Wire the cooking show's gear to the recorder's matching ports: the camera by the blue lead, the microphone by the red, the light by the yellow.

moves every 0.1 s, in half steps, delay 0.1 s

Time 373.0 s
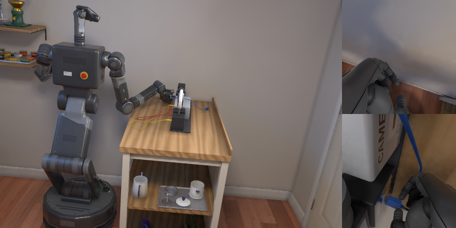C521 R519692851547501588500600499008t517531606i518564608m506543571r490541562l478540556e439692764 L351667864553584495559459430010t517471606i517435608m506457574r490460566l478461560e284662816

Rr500500502l500500502
R498498500i500499500m500500502r500500502
Ri500499500
Rr500500502l501500502
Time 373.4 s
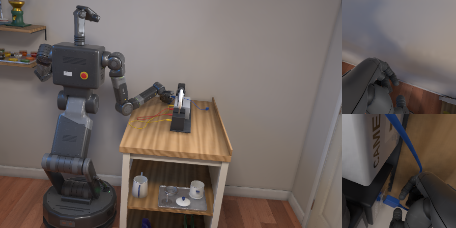C521 R518693852546499589500600501007t517531606i518563608m506543574r490541565l478540558e438693763 L351667864553584495559459430010t517471606i517435608m506457574r490460566l478461560e284662816

hold
Rt500502500i500497500
Rt501504500i501495500
Ri501495500
Rt500503500i500495500
Rt500502500i500499499
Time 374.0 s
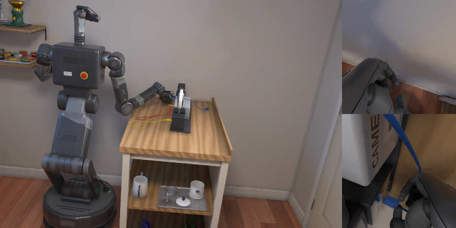C521 R518693851546499589500600501002t518534606i518559608m506543574r490541566l479540559e438693763 L351667864553584495559459430010t517471606i517435608m506457574r490460566l478461560e284662816

Rt500502498i501495497
Rt501512492i503486491m500500498r500500497l500500498
Rt503520487i505479486m500500497
Rt503521486i505478485m500500497l500500497
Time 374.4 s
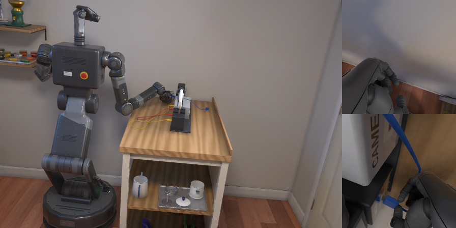C521 R518693852546499589500600501000t518535605i519557607m506543573r490541565l479540558e438693763 L351667864553584495559459430010t517471606i517435608m506457574r490460566l478461560e284662816

Rt503520487i505479486m500500497r500500497
Rt503519488i505480487m500500497l501501498
Rt502518489i504482488m500500497r500500497l501501498
Rt502516491i504483490m500500497r500500497l500501498
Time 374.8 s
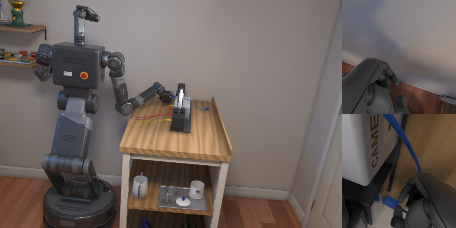C521 R518693851546499589500600501000t518535606i518557608m506543569r490541562l479540555e438693763 L351667864553584495559459430010t517471606i517435608m506457574r490460566l478461560e284662816

Rt502514492i503485491m500500497l500500498
R504498499t502512493i503487492m500500497r500501497l500500498
R510498499t501511494i502488493m500500497l500501498
R516498498t501510495i502489494m500501498r499501498
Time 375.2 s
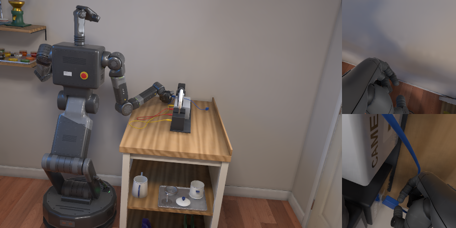C521 R518693852546499589500600501000t517535606i518557609m506543565r491541558l479541553e439693763 L351667864553584495559459430010t517471606i517435608m506457574r490460566l478461560e284662816

R522496497t501509495m500501498r499501498l500501499
R524496497t502509496m500501499l500500499
Ri502490494r500501499
Rr500501499
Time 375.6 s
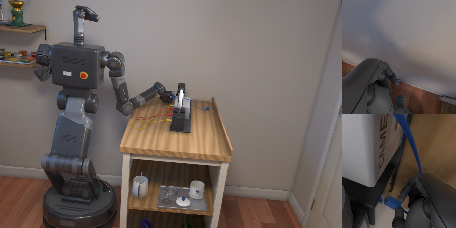C521 R520693851546499589500600501001t515534606i518557609m506545563r490542556l478542551e441692763 L350667864554584495558459430010t517471606i517435608m506457574r490460566l478461560e284662816

hold
Rt502509496
hold
hold
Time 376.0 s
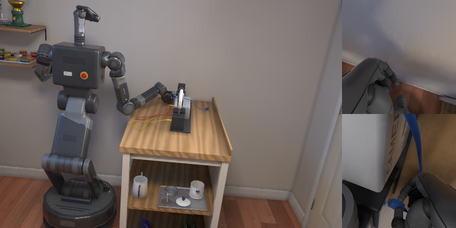C521 R521693851546499589500600501001t516534606i518557609m506545563r490543556l478542551e441692763 L351667864553584495559459430010t517471606i517435608m506457574r490460566l478461560e284662816

hold
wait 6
R502496500
R500498500t503508496i502492495m500500501r500500501l500500501
R494496503500500498500t502502498i501498497m500499506r500499504l501498503
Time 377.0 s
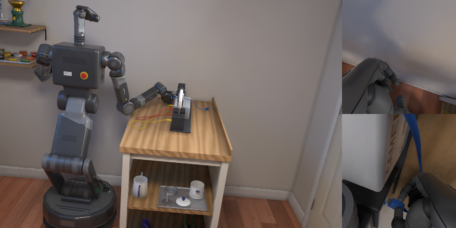C521 R521693851546499589500600501001t516534606i518557609m506545563r490543556l478542551e441692763 L351667864553584495559459430010t517471606i517435608m506457574r490460566l478461560e284662816

R487494508t501498500i499505499m500501508r500498508l501498505
R483494510500498500500t501496500i499506499m500499509r500499505l501498507
R483496510t500496501i499506500m500500506
R489496506r500500502l500500504
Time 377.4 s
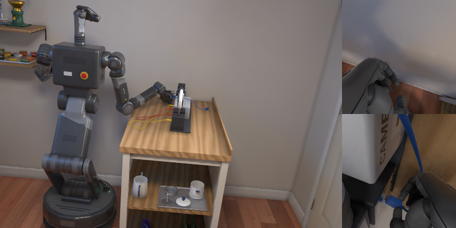C521 R519692853546499589501600500007t518531606i518563608m507544573r490541562l479539558e439692764 L351667864553584495559459430010t517471606i517435608m506457574r490460566l478461560e284662816

R494496501i500501500
Ri500499500r500500502l500500501
Rt500501500r500500502
hold
Rt500505499i501495500r500499501
hold
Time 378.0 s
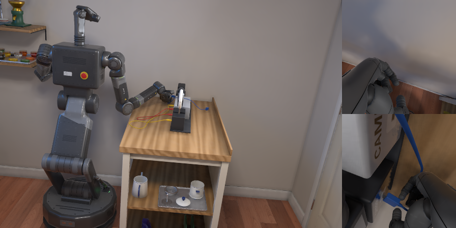C521 R518692853546499589500600500007t518531607i518563608m507544574r490541565l478539560e439692765 L351667864553584495559459430010t517471606i517435608m506457574r490460566l478461560e284662816

Ri501495500
Rt500502500i499500500
hold
Rt500501499i500495498
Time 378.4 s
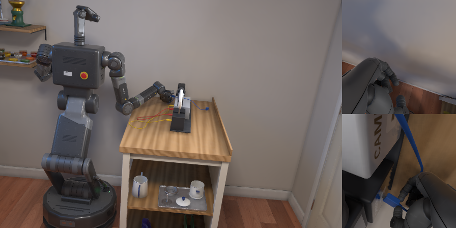C521 R518692853546499589500600500002t518535606i518559608m507544574r490540566l478539560e439692765 L351667864553584495559459430010t517471606i517435608m506457574r490460566l478461560e284662816

Rt501508495i502488494m500500497r500500498l501500497
Rt502510494i503487493r500500497
Ri502488493m500500497r500500497
Rt501511494m500500497r500500497l501500497
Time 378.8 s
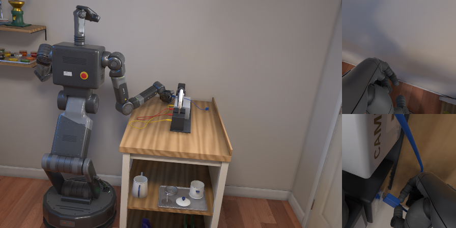C521 R518692854545500589500600500000t518535606i521557608m507544571r490540563l479539557e439692765 L351667864553584495559459430010t517471606i517435608m506457574r490460566l478461560e284662816

Rt501514492i498485491m500500497r500500497
R504494497500500498500t502519489i494485490m500500497
R502494498t503521487i496482488m500500497r500500497l500500498
Rt505523485i502479485m500500497l500500498
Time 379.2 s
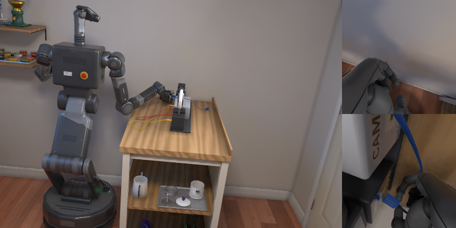C521 R518692853545500589500600500000t516535607i520556608m507544568r490540560l479539555e439692765 L351667864553584495559459430010t517471606i517435608m506457574r490460566l478461560e284662816

Rt504519488i503482488m500500497r500501497l500500498
R497498494t504515491i503485491m500500497r500501497l500501498
R494498487t504517489i503484489m500500497
R496496484t504518489i504482488m500501498r499501499
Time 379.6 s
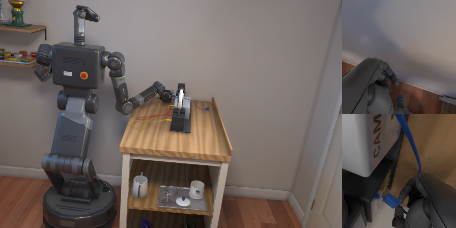C521 R518692853545500589501600500000t516536606i519555608m507544564r490541557l479540552e438693764 L351667864553584495559459430010t517471606i517435608m506457574r490460566l478461560e284662816

R504496487t505521486i505480486r499502499l500501499
R513496492t505523484i505478483
R521496495t505525482i506476480l500501499
R523496495t506525482i506475479r500501500l500501500
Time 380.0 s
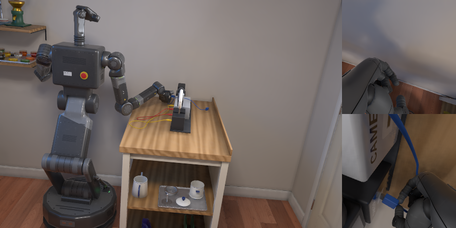C521 R517692852545500589500600500000t515537606i518555609m507545562r490542556l478541551e439692763 L350667864554584495559459430010t517471606i517435608m506457574r490460566l478461560e284662816

hold
R519494493
hold
hold
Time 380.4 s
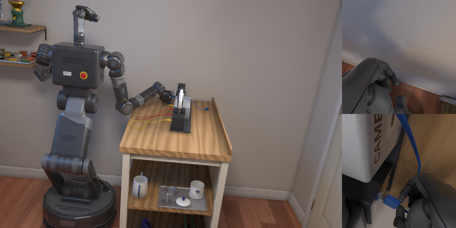C521 R518693852545500589500600500000t513537606i518556609m507545562r490543556l478542551e439692764 L350667864554584495559459430010t517471606i517435608m506457574r490460566l478461560e284662816

hold
Rt508526481i506474479
hold
hold
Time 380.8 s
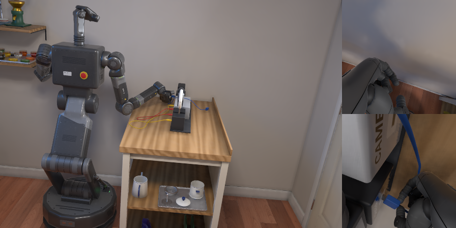C521 R518693852545500589500600500000t513538607i518556609m507545562r490543556l478542551e439692764 L350667864554584495558459430010t517471606i517435608m506457574r490460566l478461560e284662816

hold
hold
hold
hold
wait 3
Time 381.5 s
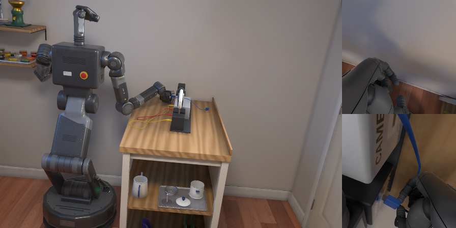C521 R518693852545500589500600500000t512538607i518556610m507545562r490543556l478542551e439692764 L350667864554584495558459430010t517471606i517435608m506457574r490460566l478461560e284662816

Ri507473477
hold
hold
hold
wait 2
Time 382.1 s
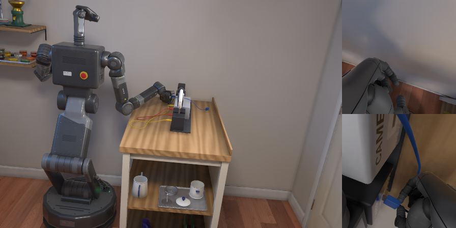C521 R518693852545500589500600500000t512538607i518556610m507545562r490543556l478542551e439692764 L350667864554584495558459430010t517471606i517435608m506457574r490460566l478461560e284662816

hold
hold
hold
hold
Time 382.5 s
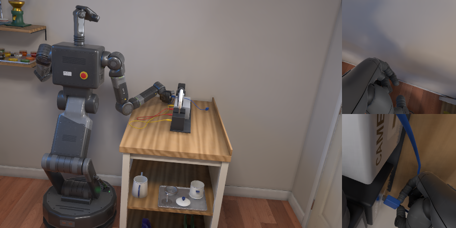C521 R518693852545500589500600500000t512538607i518556610m507545562r490543556l478542551e439692764 L350667864554584495558459430010t517471606i517435608m506457574r490460566l478461560e284662816

R512496486
R510496482
R514496482
R516496488e513498490
